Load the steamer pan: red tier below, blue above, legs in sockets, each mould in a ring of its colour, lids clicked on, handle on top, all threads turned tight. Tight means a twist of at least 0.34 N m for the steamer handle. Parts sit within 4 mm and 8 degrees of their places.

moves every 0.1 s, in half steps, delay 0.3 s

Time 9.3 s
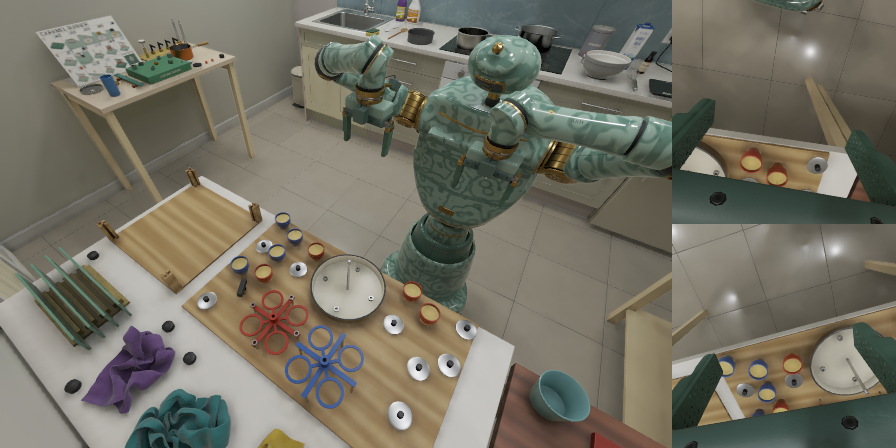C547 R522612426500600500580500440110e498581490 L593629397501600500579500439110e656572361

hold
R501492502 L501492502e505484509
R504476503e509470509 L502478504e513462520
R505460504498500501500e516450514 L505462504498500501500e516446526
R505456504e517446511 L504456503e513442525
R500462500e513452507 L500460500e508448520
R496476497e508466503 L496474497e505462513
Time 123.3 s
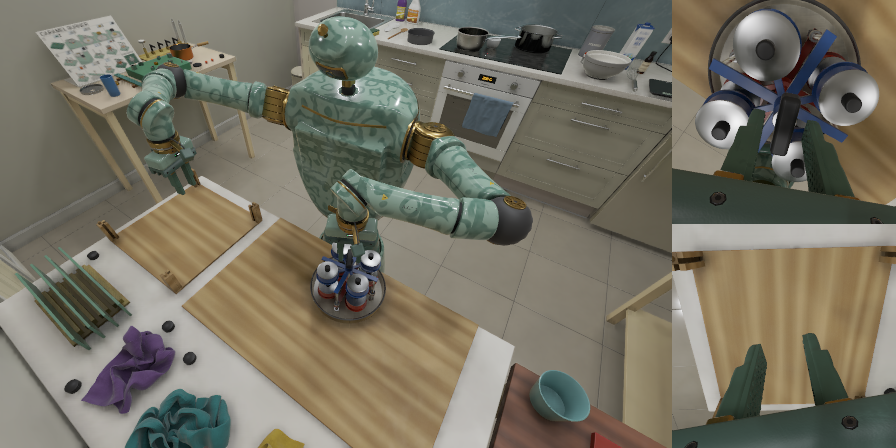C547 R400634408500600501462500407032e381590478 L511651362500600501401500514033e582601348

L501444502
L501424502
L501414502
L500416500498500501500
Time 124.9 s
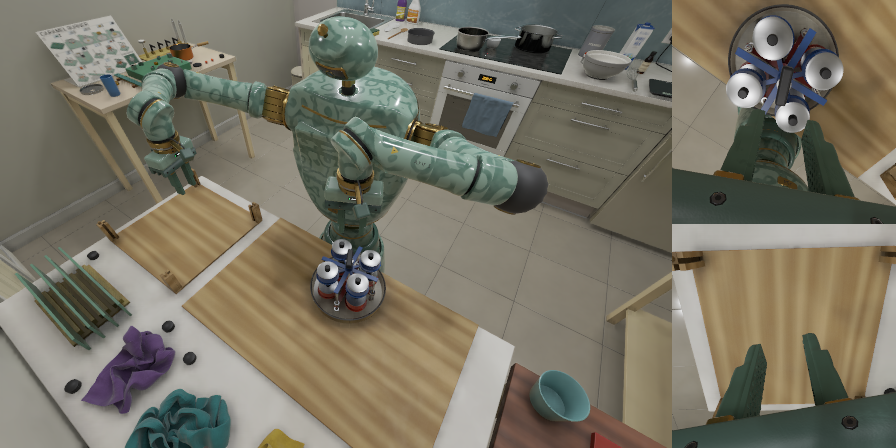C547 R400634408500600501462500407032e381590478 L511625362500600500401500514033e582584352

hold
hold
hold
hold
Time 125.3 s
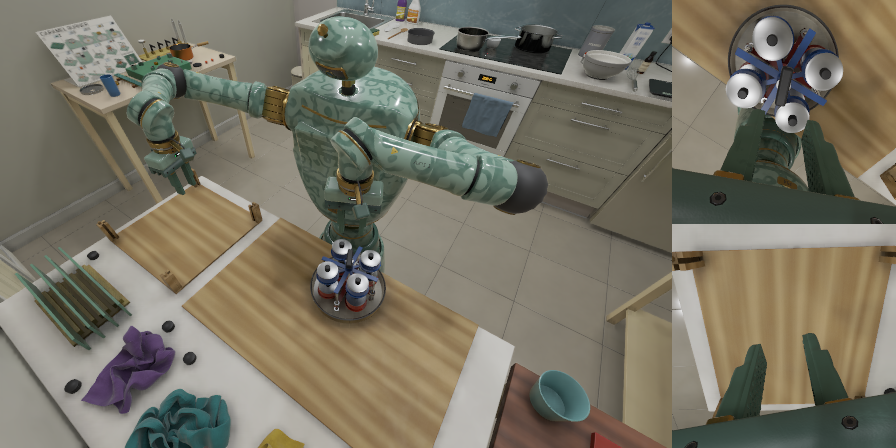C547 R400634408500600501462500407032e381590478 L511625362500600500401500514033e582584352

done
